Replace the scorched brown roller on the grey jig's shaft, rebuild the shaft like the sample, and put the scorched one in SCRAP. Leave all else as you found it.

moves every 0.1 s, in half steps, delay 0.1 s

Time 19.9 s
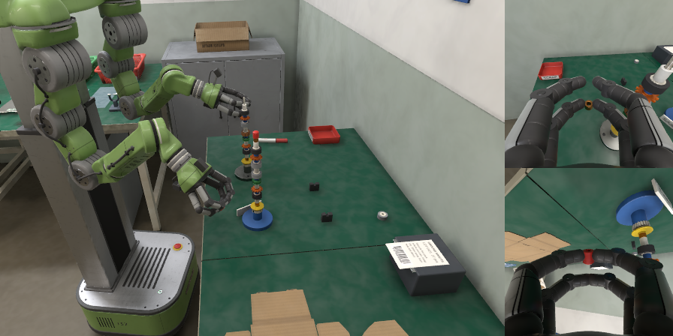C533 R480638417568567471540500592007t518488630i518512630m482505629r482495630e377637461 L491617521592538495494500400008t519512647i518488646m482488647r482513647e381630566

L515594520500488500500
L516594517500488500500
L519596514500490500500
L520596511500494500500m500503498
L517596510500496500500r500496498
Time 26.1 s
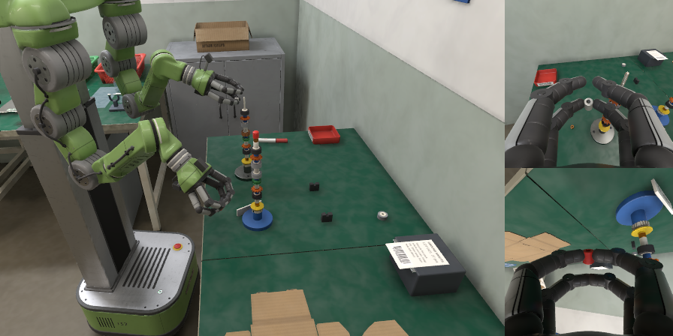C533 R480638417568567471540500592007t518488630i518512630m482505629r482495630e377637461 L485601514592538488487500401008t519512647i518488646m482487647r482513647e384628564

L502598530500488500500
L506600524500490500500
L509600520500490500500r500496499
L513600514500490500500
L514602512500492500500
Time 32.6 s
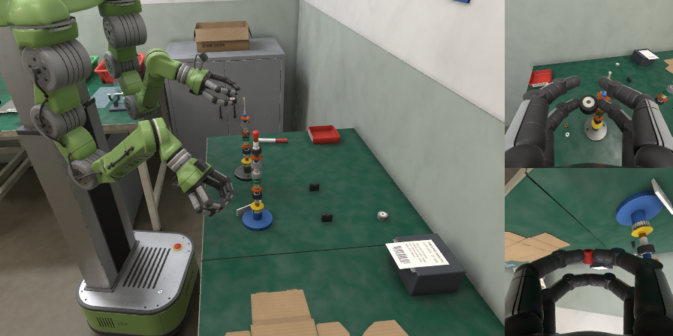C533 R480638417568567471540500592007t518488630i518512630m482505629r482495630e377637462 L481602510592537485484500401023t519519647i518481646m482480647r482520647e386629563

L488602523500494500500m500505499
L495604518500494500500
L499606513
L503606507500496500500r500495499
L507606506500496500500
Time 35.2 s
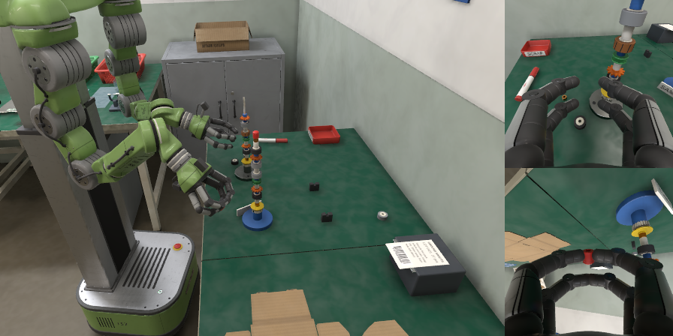C533 R480638417568567471540500592007t518488630i518512630m482505629r482495630e377637462 L478638512592538489488500401024t519520646i518480646m482479646r482521647e375633578

L497396468500506500500t500497499i500504499m500504499r500495499
L504398468500506500500t500502501i500497501m500498501r500502501
L519412468m500499501
L536430472499502498500i500497501
L552462480
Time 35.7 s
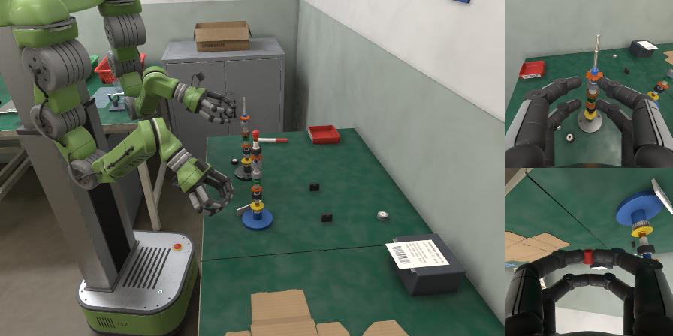C533 R480638417568567471540500592007t518488630i518512630m482505629r482495630e377637462 L479613504591538484482500402020t518518646i518483646m482482646r482518646e386631564

L559488485
L547500493
L525502498
Rt500516489i499475480 L509502500
Ri499475480
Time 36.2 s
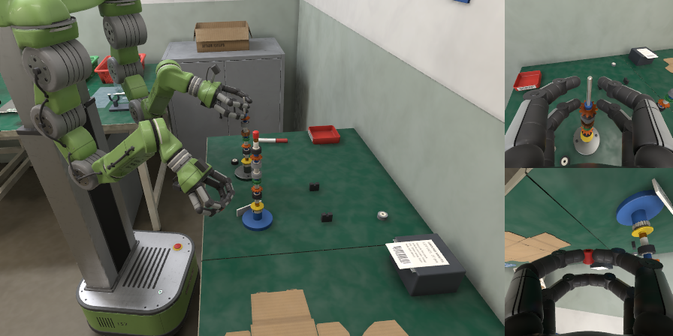C533 R480638417568567471540500592007t518488630i518512630m482505629r482495630e377637462 L492606499591538484482500402023t518519647i518481646m482481647r482519647e394630554

Ri499475480
Ri499475480
Ri499475480 Lt500497500i500502500m500503500r500497500
Ri499475480 L496500500t500495500i500504500m500505500r500495500
Ri499475480 L496502500t500494500i500504500m500505500r500495500
Ri499475480 Lt500495500i500505500m500505500r500495500
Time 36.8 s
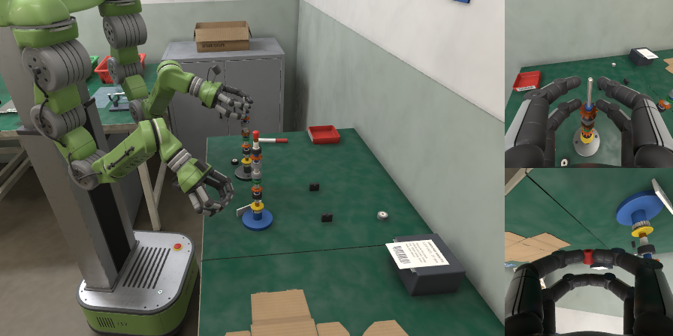C533 R480638417568567471540500592007t518488630i518512630m482505629r482495630e377637462 L492606499591537483482500402019t518517647i518482646m482483647r482517647e394630554

Ri499475480 L496500502t500499500i500501500m500501500r500499500
Ri499475480 Lt500496498i500506498m500507498r500493498
Ri499475480 L498496501t500499500i500502500m500502500r500498500
Ri499475480 L498480501
Ri499475480 L498458501t500501501
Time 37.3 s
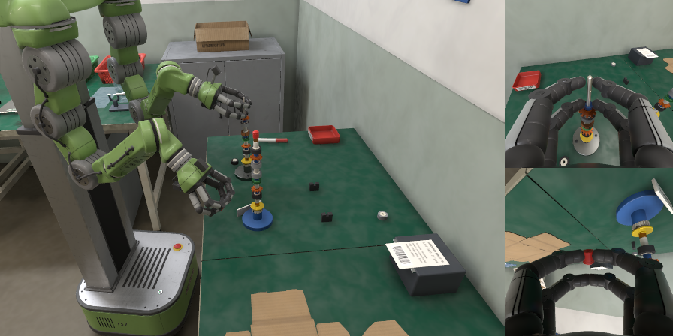C533 R480638417568567471540500592007t518488630i518512630m482505629r482495630e377637462 L492607499591537483482500402007t518511646i518488646m482487647r482513647e394630555

Ri499475480 L498436501
Ri498475480 L498420501r500498499
Ri498475480 L496422502m500502499
Ri498475480 L495440498
Ri498475480 L486478488r500498499
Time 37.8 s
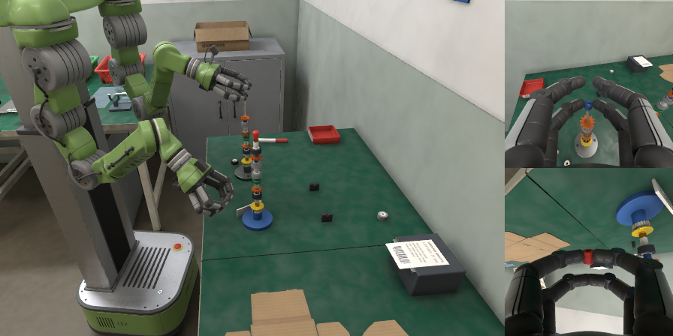C533 R480638417568567471540500592007t518488630i518512630m482505629r482495630e377637462 L492590499591537483482500402008t518512647i518488646m482487647r482513647e400624547

Ri498475480 L473516477500502500500m500502499r500497499
Ri498475480 L464554468500506500500
Ri498475480 L464578461500508500500
Ri498475480 L472592460500508500500m500503499
Ri498475480 L481596462500510500500r500497499
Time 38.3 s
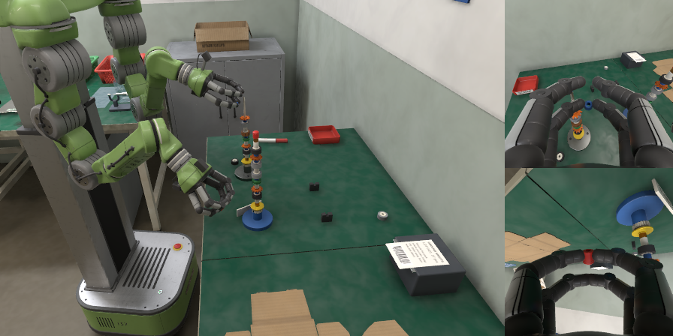C533 R480638417568567471540500592007t518488630i518512630m482505629r482495630e377637462 L486595493591538481479500402008t518512647i518488646m482487647r482513647e396627550

Ri498475480 L490598463500512500500
Ri498475480 L496600465500512500500
Ri498475480 L501602467498512501500r500496499
Ri498475480 L504602468498512501500
Ri498475480 L507600471500510500500
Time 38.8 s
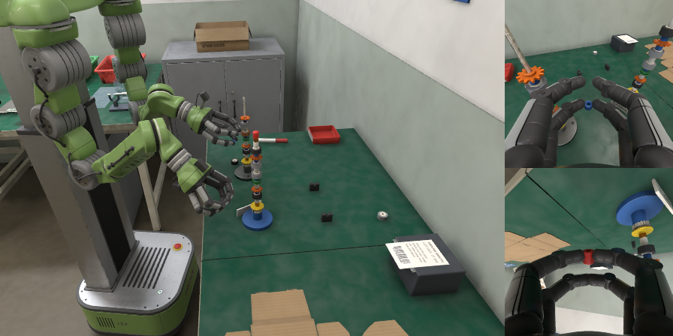C533 R480638417568567471540500592007t518488630i518512630m482505629r482495630e377637462 L483624481588538472470500405008t518512647i518488646m482487647r482513647e390633558

Ri498475480 L510600472500510500500m500504499
Ri498475480 L510602474500508500500
Ri498475480 L508600477499506498500
Ri498475480 L504586485
Ri498475480 L502568495
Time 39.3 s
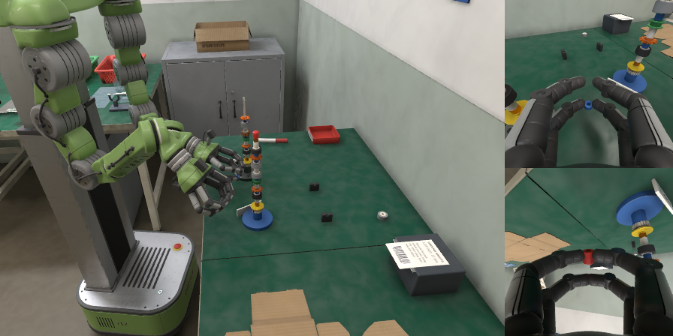C533 R480638417568567471540500592007t518488630i518512630m482505629r482495630e377637462 L485649474586538466463500407008t518512647i518488646m482487647r482512647e390637559

Ri498475480 L500542500
Ri498475480 L498520501t500503500i500498500m500501499r500499498
Ri498475480 L498506501t500505500i500495500m500498499r500502499
Ri498475480 L498502501m500497499r500502499
Ri498475480 Li500497500r500503499
